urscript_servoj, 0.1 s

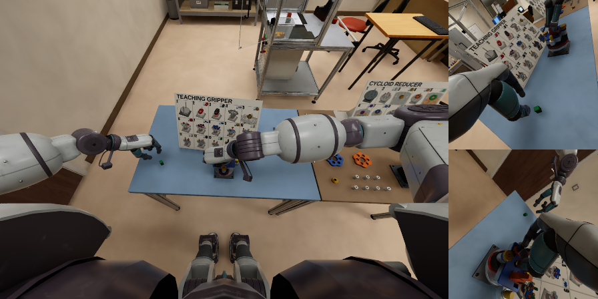R joints 73 44 -103 133 30 -47 12, 396 32 129, 32 -1 -95, 5 100 0, 0, tips 24 42 134, 28 70 136, 9 54 83. L joints 32 84 -59 119 86 -24 -28, 443 345 105, 5 -6 -100, -62 78 -8, 13, tips 22 -34 153, 23 -82 155, 8 -54 93. Torso joints 565. Base. Head 0 60. Camera 99 0 748, 50 0 -87, 0 -100 0
servoj([1.2701, 0.7605, -1.7984, 2.3158, 0.5193, -0.8276, 0.2177]) # right
rq_move(254) # right
set_thumb([0.024, 0.042, 0.134]) # right
set_index([0.028, 0.070, 0.136]) # right
set_middle([0.009, 0.054, 0.083]) # right
servoj([0.5517, 1.4620, -1.0302, 2.0833, 1.5041, -0.4167, -0.4826]) # left
rq_move(227) # left
set_thumb([0.022, -0.034, 0.153]) # left
set_index([0.023, -0.082, 0.155]) # left
set_middle([0.008, -0.054, 0.093]) # left
set_torso([0.565])
set_base([0.000, 0.000, 0.0000])
set_head([-0.0006, 1.0511])

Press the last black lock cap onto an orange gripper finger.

servoj([1.2650, 0.7605, -1.7993, 2.3120, 0.5135, -0.8245, 0.2172]) # right
rq_move(255) # right
set_thumb([0.025, 0.045, 0.132]) # right
set_index([0.028, 0.066, 0.134]) # right
set_middle([0.009, 0.055, 0.082]) # right
rq_move(226) # left
